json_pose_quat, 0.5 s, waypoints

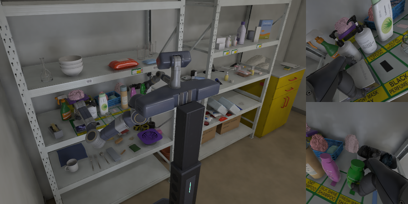R 717 -181 110, -4 50 -87, 100 2 -3, 29, tips 15 26 124, 23 70 125, 6 70 125, -10 43 56, -22 42 51. L 590 424 53, 1 -7 -100, -100 1 -1, 76, tips 15 -2 124, 24 -94 125, 6 -93 126, -10 -42 60, -22 -40 55. Base. Camera -825 707 942, 74 -48 -47, -54 -84 0
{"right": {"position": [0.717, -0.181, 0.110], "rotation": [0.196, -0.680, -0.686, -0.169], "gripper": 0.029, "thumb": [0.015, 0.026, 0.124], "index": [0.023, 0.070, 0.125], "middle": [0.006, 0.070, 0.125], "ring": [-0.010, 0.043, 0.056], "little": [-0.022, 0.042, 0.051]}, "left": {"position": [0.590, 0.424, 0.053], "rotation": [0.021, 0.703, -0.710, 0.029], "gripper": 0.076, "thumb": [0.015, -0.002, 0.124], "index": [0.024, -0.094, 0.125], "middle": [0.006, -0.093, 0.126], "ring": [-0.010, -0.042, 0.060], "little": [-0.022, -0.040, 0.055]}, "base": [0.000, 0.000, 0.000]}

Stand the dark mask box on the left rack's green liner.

{"right": {"position": [0.719, -0.182, 0.091], "rotation": [0.191, -0.683, -0.684, -0.170], "gripper": 0.014, "thumb": [0.018, 0.050, 0.116], "index": [0.022, 0.056, 0.121], "middle": [0.006, 0.059, 0.122], "little": [-0.021, 0.042, 0.051]}, "left": {"position": [0.589, 0.423, 0.040], "rotation": [0.020, 0.704, -0.710, 0.030], "gripper": 0.061, "thumb": [0.015, -0.007, 0.125], "index": [0.024, -0.090, 0.126], "middle": [0.006, -0.090, 0.125], "little": [-0.021, -0.041, 0.054]}}
